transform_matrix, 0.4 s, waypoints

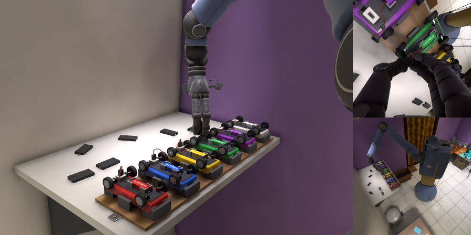R 243 -837 887, -7 30 -95, -7 95 31, 0, tips 0 -8 176, 15 11 179, -15 3 176. Base. Camera 356 109 1231, -4 -95 -31, -100 3 3
matrix: -0.995 -0.073 -0.072 0.243 -0.092 0.949 0.302 -0.837 0.046 0.307 -0.950 0.887; gripper: 0.000; thumb: 0.000 -0.008 0.176; index: 0.015 0.011 0.179; middle: -0.015 0.003 0.176
base: 0.000 0.000 0.000

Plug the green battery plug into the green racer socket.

matrix: -0.995 -0.073 -0.071 0.243 -0.092 0.948 0.304 -0.836 0.045 0.309 -0.950 0.885; gripper: 0.016; thumb: 0.000 -0.021 0.177; index: 0.015 0.018 0.178; middle: -0.015 0.017 0.178
